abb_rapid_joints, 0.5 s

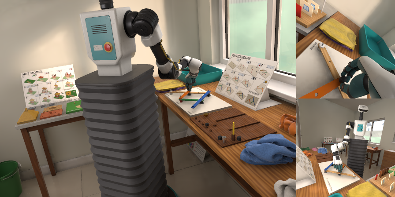R joints 29 2 63 26 -62 -39, 582 -176 63, 0 4 -100, 84 54 2, 10, tips 13 35 124, 23 65 126, 6 55 123, -10 43 56, -22 42 51. Torso joints 443. Base. Camera -1045 -725 634, 83 45 -34, 44 -89 -12
MoveAbsJ [29.3,1.7,62.8,26.1,-62.0,-38.9], vmax, fine, tool0;
g_MoveTo 9.9;
Set_thumb [13.0,35.0,124.1];
Set_index [23.1,64.6,125.6];
Set_middle [5.8,55.0,123.2];
Set_ring [-10.1,43.1,55.9];
Set_little [-21.8,41.7,51.0];
Set_torso [442.7];
Set_base [0.0,0.0,0.0];

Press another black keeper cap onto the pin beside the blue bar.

MoveAbsJ [28.0,1.6,67.0,24.8,-64.2,-36.4], vmax, fine, tool0;
g_MoveTo 21.4;
Set_thumb [15.3,28.5,124.1];
Set_index [24.0,65.3,125.7];
Set_middle [6.0,64.3,125.3];
Set_ring [-10.0,40.7,61.5];
Set_little [-22.1,40.6,56.5];
Set_base [-0.1,0.0,0.0];
